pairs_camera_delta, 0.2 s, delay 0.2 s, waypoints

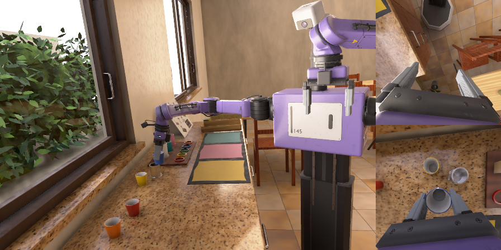R -143 143 1241, -16 96 23, 5 -23 97, 55. L 397 -42 740, 10 97 23, 77 6 -63, 94. Base. Camera 543, -10 -97 -23

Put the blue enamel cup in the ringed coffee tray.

R: position x=+60 y=-27 z=+86 rotation rx=+1.7 ry=+12.7 rz=+2.5 grip=-5 | L: position x=+1 y=+1 z=-1 rotation rx=+0.0 ry=-0.1 rz=+0.0 | base forward=+0 left=+0 turn_left=-0.1
